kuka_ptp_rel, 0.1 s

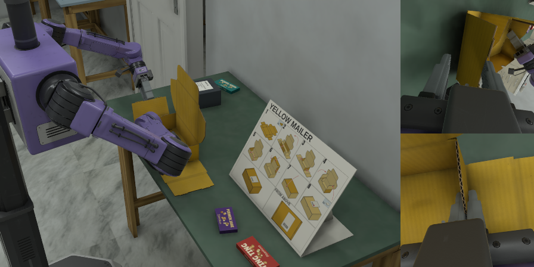R joints 53 33 85 106 -135 -92 123, 471 -91 23, 54 -9 -83, -15 -99 1, 6. L joints 62 54 92 66 -20 -81 6, 526 261 86, -8 -75 -65, -11 -64 76, 50. Torso joints 789. Base. Camera -231 -1333 1091, 44 70 -56, 84 -54 -1

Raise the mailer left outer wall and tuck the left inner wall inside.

R: PTP_REL {A1 0.02, A2 0.04, A3 0.03, A4 0.12, A5 0.07, A6 -0.11, A7 0.03}
R: GRIP(0.0)
L: PTP_REL {A1 -1.17, A2 -1.50, A3 0.92, A4 -2.30, A5 -0.09, A6 -1.04, A7 -0.26}
